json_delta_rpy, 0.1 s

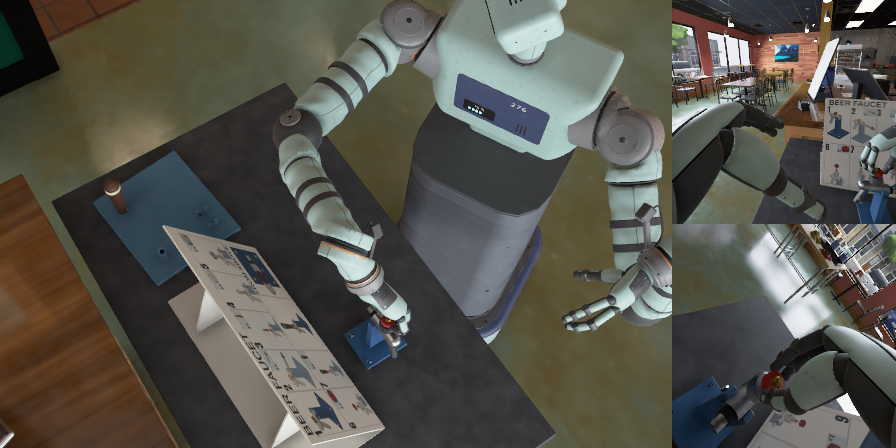R 574 14 168, 0 0 -100, 21 98 0, 19, tips 13 23 105, 20 54 106, 5 55 105. L 457 268 331, 29 -73 -62, -95 -16 -26, 81, tips 13 10 103, 18 -89 104, 3 -89 105. Base. Camera 1080 176 1522, -41 -22 -89, -50 86 2

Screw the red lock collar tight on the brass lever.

{"right": {"position": {"x": 0.1, "y": -0.3, "z": 0.3}, "rotation": {"roll": 0.0, "pitch": 0.0, "yaw": -0.4}, "grip": 0.03, "thumb": {"thumb_x": 0.4, "thumb_y": 1.6, "thumb_z": -0.5}, "index": {"index_x": 0.0, "index_y": -1.1, "index_z": -0.6}, "middle": {"middle_x": 0.0, "middle_y": -1.2, "middle_z": -0.5}}}
